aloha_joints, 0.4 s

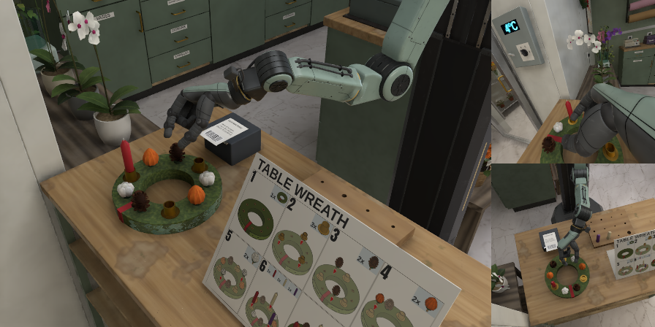R joints 13 17 97 -30 -65 93, 728 -231 192, 72 0 -69, 1 -100 1, 19, tips 20 30 149, 20 83 150, 8 52 89, -13 48 79. Torso joints 781. Camera 1199 553 810, -51 -60 -61, -75 66 -1
[0.227, 0.288, 1.687, -0.529, -1.127, 1.628, 0.16, 0.020, 0.030, 0.149, 0.020, 0.083, 0.150, 0.008, 0.052, 0.089, -0.013, 0.048, 0.079, 0.781]

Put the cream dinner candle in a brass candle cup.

[0.066, 0.153, 1.864, -0.605, -1.246, 1.704, 0.16, 0.020, 0.030, 0.149, 0.020, 0.083, 0.150, 0.008, 0.052, 0.089, -0.013, 0.048, 0.079, 0.781]
